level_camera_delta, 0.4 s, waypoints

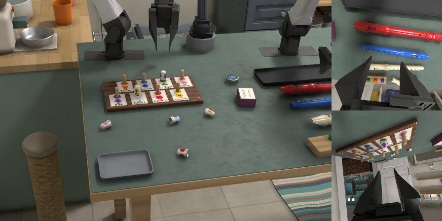R 7 565 1169, 0 55 -83, 100 0 0, 35. L 474 566 1051, -5 100 2, 99 4 9, 75. Camera 678, 2 56 83, 100 -3 0

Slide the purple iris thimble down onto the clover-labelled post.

done
